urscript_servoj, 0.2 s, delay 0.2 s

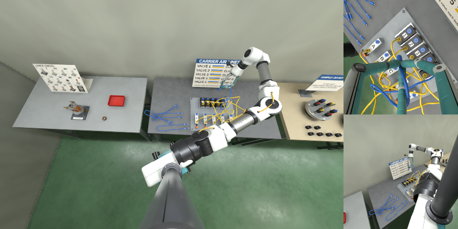R joints 36 100 -42 63 -64 99 -114, 330 -665 315, 0 34 -94, -15 -93 -33, 1, tips 0 -8 201, 6 4 200, -4 5 200. Torso joints 500. Base. Head -28 69. Camera 24 -41 1138, 32 -16 -93, -46 -89 -1
servoj([0.6300, 1.7418, -0.7333, 1.0983, -1.1192, 1.7317, -1.9831])
rq_move(253)
set_thumb([0.000, -0.008, 0.201])
set_index([0.006, 0.004, 0.200])
set_middle([-0.004, 0.005, 0.200])
set_torso([0.500])
set_base([0.000, 0.000, 0.0000])
set_head([-0.4821, 1.2001])

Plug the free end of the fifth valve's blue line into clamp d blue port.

servoj([0.6466, 1.8835, -0.7818, 1.0528, -1.1817, 1.8077, -2.3020])
rq_move(214)
set_thumb([0.000, 0.015, 0.192])
set_index([-0.019, -0.011, 0.188])
set_middle([0.019, -0.012, 0.188])
